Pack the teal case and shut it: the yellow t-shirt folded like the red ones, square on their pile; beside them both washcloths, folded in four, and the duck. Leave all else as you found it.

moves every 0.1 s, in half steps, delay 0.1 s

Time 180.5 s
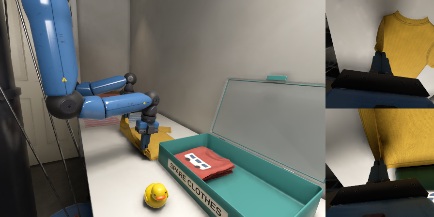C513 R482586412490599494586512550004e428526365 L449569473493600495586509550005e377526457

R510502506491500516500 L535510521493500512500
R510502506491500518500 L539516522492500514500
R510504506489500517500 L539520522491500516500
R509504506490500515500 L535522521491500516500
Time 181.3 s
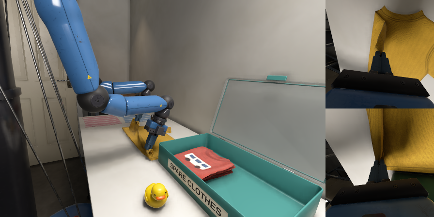C513 R487588415467592481580538546004e444523377 L464577481471594483582534547005e405518466

R505510504493500512500 L523540513496500511500
R506510502494500510500 L521540513496500509500
R506510502495500507500 L515540510495500507500
R504510501 L512538507
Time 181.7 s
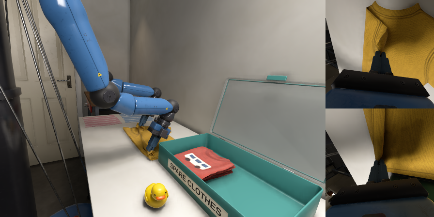C513 R488590416459588476576548544004e451520382 L469585484462590478578543545005e419510472

R502508501499500502500 L507530505499500502500
R500504500 L503518503
R500502500 L502508501
hold
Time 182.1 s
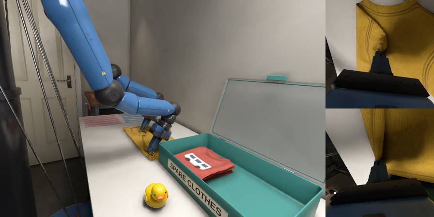C513 R489592416457587475575550543004e453519384 L471592486460589477577546544005e428502476

hold
hold
hold
hold
R500500500500500500516 L500500500500500500516
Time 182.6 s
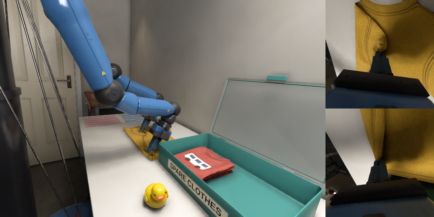C513 R489592416457587475575549543004e453519384 L471592486461589477577546544005e428502475

hold
hold
hold
hold
hold
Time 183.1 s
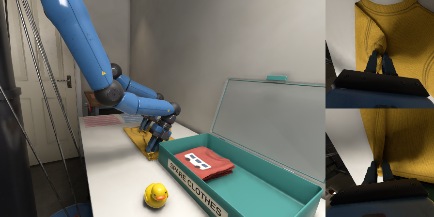C513 R489592416457587475575549543020e453519384 L471592486461589477577546544021e428502476

hold
hold
L500500500501500498500
R503500503501500498500 L503500503501500496500
R510500506502500494500 L509500506504498495500
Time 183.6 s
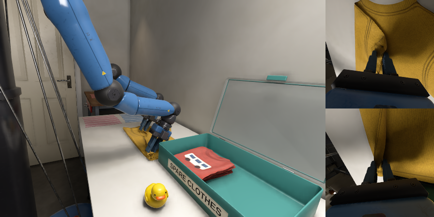C513 R489592416457587475575549544020e453519384 L471592486461589477578545544021e428502475

R514498508506500491500 L514500508505498493500
R518498509506500491500 L518500509506500491500
R517500511506500490500 L517500511506500490500
R519500512506500490500 L518500509506500490500
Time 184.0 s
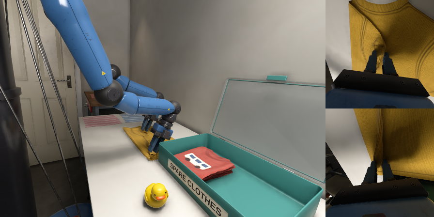C513 R493592418463590478578543545020e453519384 L475592488467592481580539546021e427503475

R518500509506500490500 L520498510506500490500
R520500510506500490500 L519498512506500490500
R518500509506500490500 L517500511506500490500
R519500512506500490500 L517502511506500490500
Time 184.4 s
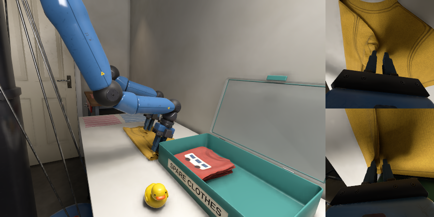C513 R497592420470594483581535547020e452519383 L479592490474595485582530548021e425505474

R517500511504500491500 L518500509506500490500
R514500508504500491500 L516500509506500491500
R510500506505500493500 L512500507503500493500
R507500505 L507500503502500494500
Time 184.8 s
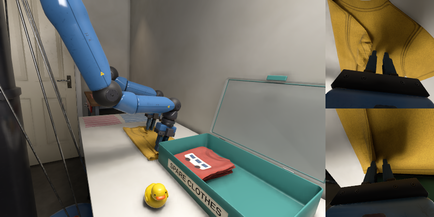C513 R500592423477596486583527548020e452519383 L482593492481597489584522549021e423506474

L502500501
hold
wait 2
R506498502501500498510 L496490499501500498487
R514496508501500496500 L492482499501500496500
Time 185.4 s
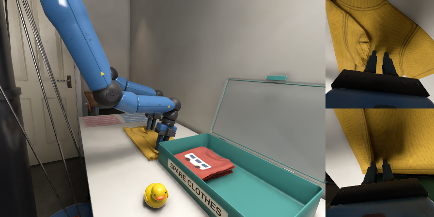C513 R501592423477596487584526548020e452519383 L483593492482598490585520549021e423507474

R521494513503500493500 L486476497505500493500
R527490518504500491500 L481476494506500491500
R529484520506500491500 L474484490506500491500
R529478520506500490500 L467494485506500491500
